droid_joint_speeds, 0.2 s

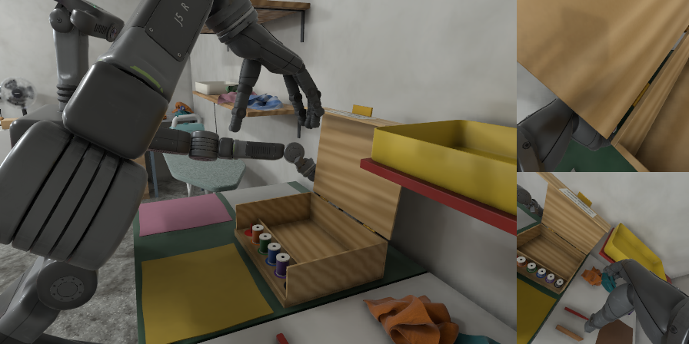R joints 157 77 -95 112 102 -104 37, 347 -366 407, 0 0 -100, 100 0 0, 96, tips 15 -12 123, 21 106 124, 4 106 125, -13 107 122, -28 104 102. L joints 81 4 -68 32 84 -43 -9, 724 -5 36, 0 -28 -96, -87 48 -14, 48, tips 15 -16 124, 24 -78 125, 6 -79 125, -10 -40 66, -22 -39 60. Torso joints 218. Base. Camera 147 -816 492, 35 88 -32, 93 -37 -1

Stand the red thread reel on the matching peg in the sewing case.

[0.00, 0.00, 0.00, 0.00, 0.00, 0.00, 0.00, 0.00, 0.000, 0.000, 0.000, 0.000, 0.000, 0.000, 0.000, 0.000, 0.000, 0.000, 0.000, 0.000, 0.000, 0.000, 0.000, -0.01, -0.02, 0.01, -0.04, 0.01, 0.01, -0.04, 0.50, 0.000, 0.000, 0.000, 0.000, 0.000, 0.000, 0.000, 0.000, 0.000, 0.000, 0.000, 0.000, 0.000, 0.000, 0.000, 0.000, 0.000, 0.000, 0.00]
